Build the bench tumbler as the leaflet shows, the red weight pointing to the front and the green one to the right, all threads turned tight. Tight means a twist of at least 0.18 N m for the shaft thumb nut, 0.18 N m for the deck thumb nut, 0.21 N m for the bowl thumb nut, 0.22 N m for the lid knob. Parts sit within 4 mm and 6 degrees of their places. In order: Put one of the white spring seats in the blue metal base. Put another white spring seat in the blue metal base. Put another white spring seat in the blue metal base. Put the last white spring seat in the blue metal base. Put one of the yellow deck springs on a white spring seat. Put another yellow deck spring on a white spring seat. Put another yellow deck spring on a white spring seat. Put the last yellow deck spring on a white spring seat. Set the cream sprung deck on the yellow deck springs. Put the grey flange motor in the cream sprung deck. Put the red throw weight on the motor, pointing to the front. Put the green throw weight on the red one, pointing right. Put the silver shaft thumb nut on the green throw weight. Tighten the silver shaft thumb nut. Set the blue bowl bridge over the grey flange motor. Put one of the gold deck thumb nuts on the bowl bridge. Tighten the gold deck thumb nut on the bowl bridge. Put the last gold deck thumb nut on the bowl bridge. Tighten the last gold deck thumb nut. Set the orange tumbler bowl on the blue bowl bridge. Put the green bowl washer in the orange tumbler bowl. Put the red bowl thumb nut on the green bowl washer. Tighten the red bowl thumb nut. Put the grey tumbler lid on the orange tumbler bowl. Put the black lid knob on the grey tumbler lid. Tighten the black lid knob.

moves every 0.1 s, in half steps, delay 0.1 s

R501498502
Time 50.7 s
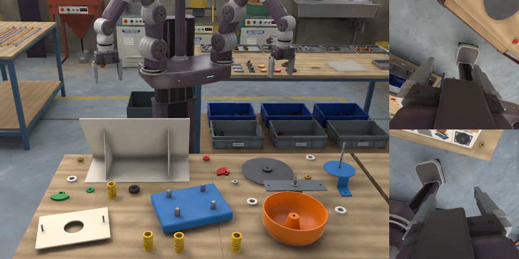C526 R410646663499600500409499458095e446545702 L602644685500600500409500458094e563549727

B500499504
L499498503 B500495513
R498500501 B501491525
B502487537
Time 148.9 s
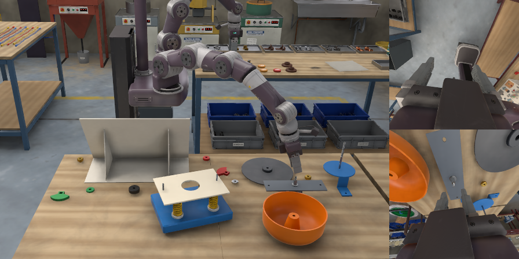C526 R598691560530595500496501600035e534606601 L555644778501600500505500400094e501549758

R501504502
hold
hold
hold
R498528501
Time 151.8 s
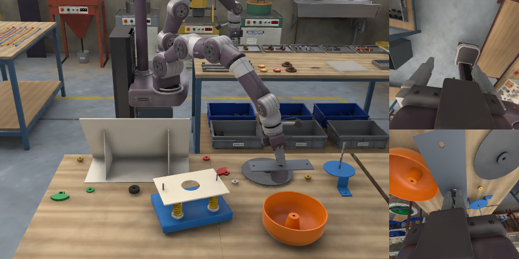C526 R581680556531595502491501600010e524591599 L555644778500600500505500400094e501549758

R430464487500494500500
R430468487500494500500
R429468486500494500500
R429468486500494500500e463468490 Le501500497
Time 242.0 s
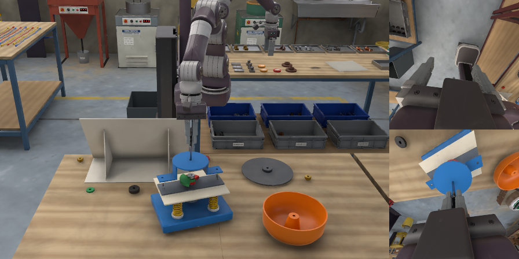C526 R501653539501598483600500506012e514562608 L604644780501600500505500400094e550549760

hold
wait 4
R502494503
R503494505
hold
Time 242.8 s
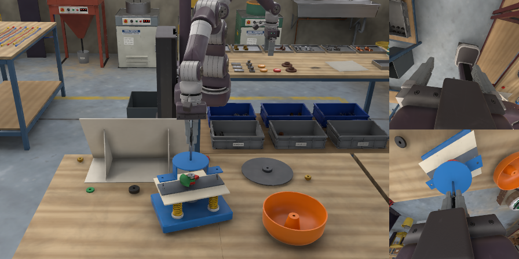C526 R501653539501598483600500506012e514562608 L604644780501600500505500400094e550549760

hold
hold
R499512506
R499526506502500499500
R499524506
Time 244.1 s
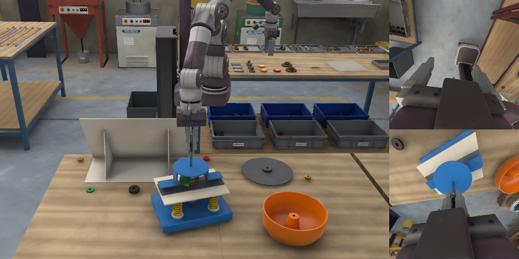C526 R501660540501599484600500507012e513565605 L604644780501600500505500400094e550549760

R499508503
R500502504
hold
hold
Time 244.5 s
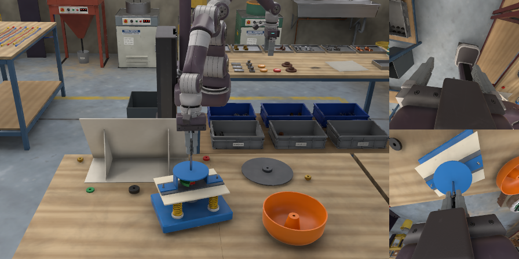C526 R501663540502599484600500507012e513566604 L604644780501600500505500400094e550549760

hold
R501500502500500500512
hold
hold
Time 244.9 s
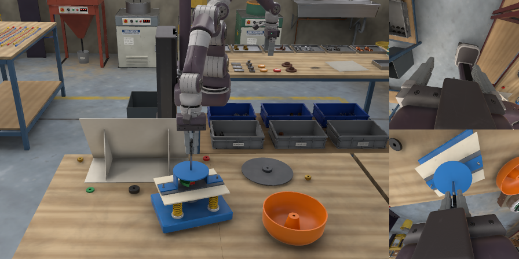C526 R501663540502599484600500507024e513566604 L604644780501600500505500400094e550549760

hold
R498494501
R498472501
R501444502
R503426505502498499500
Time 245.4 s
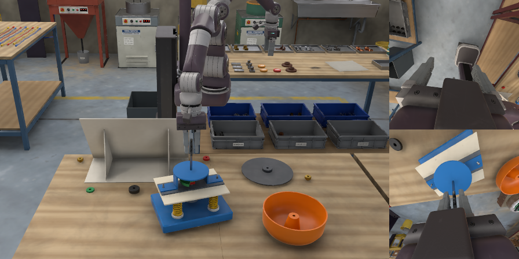C526 R501661540502599483600500507024e513565605 L604644780501600500505500400094e550549760

R509422506500492500522
R525442513501480502500
R543470520502464503500
R563496529502448506500
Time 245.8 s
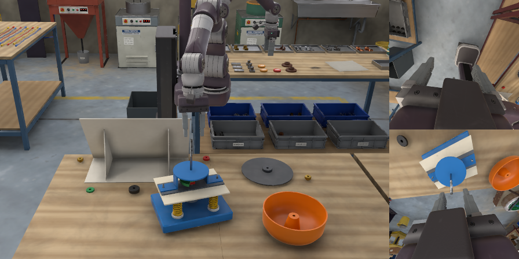C526 R504646541502599484599500514046e516559611 L604644781501600500505500400094e550549760

R577514536503438508500
R584526539502432506500
R582534540502430506500
R582534540502430506500
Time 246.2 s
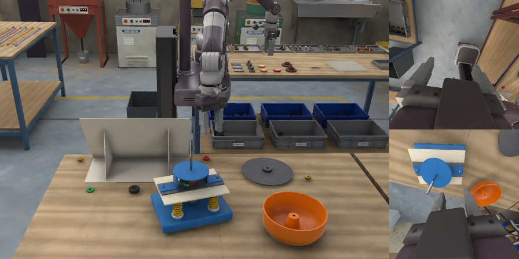C526 R520648548503599486583505556046e522556615 L604644780501600500505500400094e550549760

R582532540502430503500
R581532538502432503500
R582536540500432504500
R583536537500430504500
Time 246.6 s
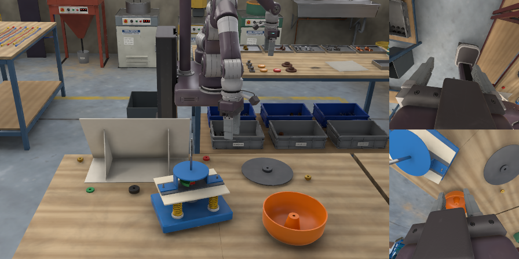C526 R538656557504599490542507590046e529557616 L604644780501600500505500400094e550549760

R581536538500430504500
R581538538499432503500
R582542540501432502500
R581544538502430503500
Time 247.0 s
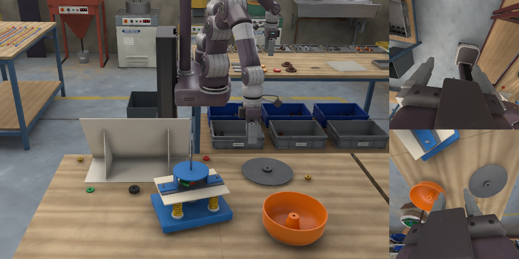C526 R557664565504600492490508599046e538559616 L604644780501600500505500400094e550549760

R581544538500430504500
R581546538501430502500
R581548538501430502500
R580550537501432502500
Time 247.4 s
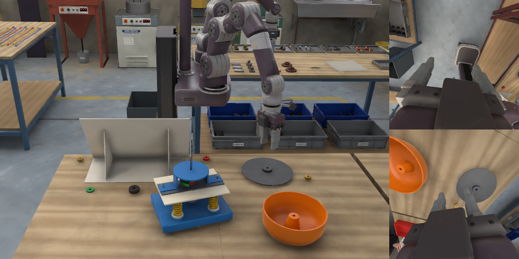C526 R575675573504600496440506580046e550565614 L604644780501600500505500400094e550549760

R578552538501432502500
R578552538500432500500
R578554538500432500500
R577556536501432502500
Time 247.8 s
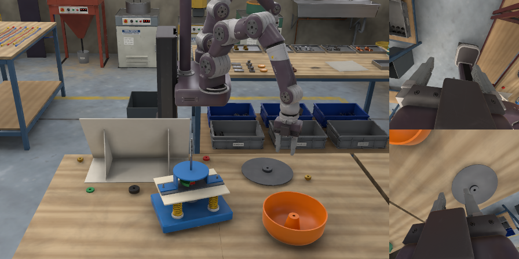C526 R594686581502600498408503539046e563574613 L604644780501600500505500400094e550549760

R577556536501432502500
R577558536501434502500
R574558534502438499500
R558554527502448499500
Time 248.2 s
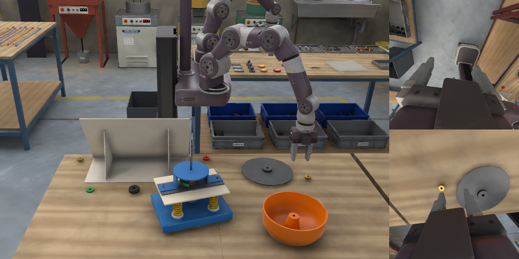C526 R611699589500600499401500488046e577587615 L604644780501600500505500400094e550549760

R541546519500464500500
R522534512499480498500
R509524506501490497500
R504512502
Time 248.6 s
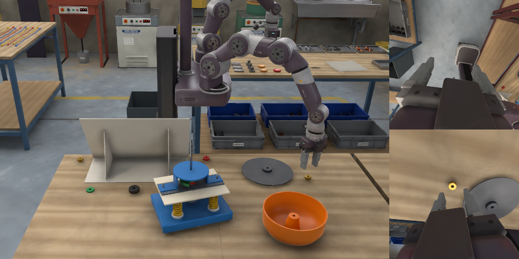C526 R621709593499600500408499460046e585598617 L604644780501600500505500400094e550549760

R501508502500498500500
hold
hold
hold
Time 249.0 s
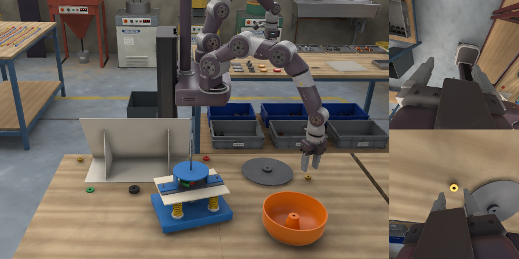C526 R622711594499600500410499457046e586600616 L604644780501600500505500400094e550549760

hold
hold
R497498499
R496498498
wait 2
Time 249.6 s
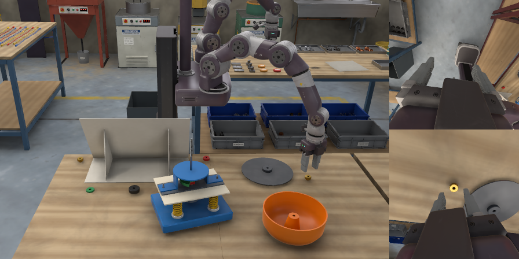C526 R622711593499600500409499458046e585600616 L604644781501600500505500400094e550549760

hold
R498524501499500498500
R500548500
R499546498
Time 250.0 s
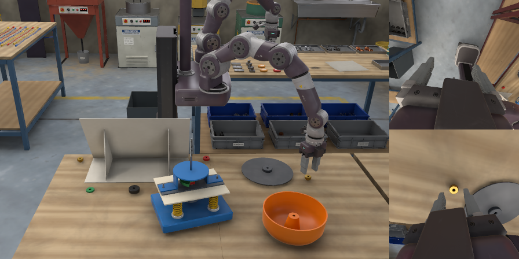C526 R622715593500600500409500458046e586602616 L604644781501600500505500400094e550549760

R499530498
R498518501
R497512502
hold
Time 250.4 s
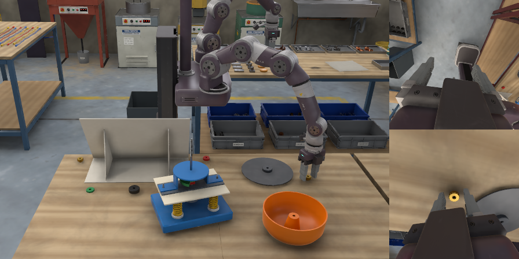C526 R622722593500600500409500458046e587608615 L604644780501600500505500400094e550549760

hold
R498498501
hold
R498498501500500500460
R498498501500500500460
R498498501500500500474
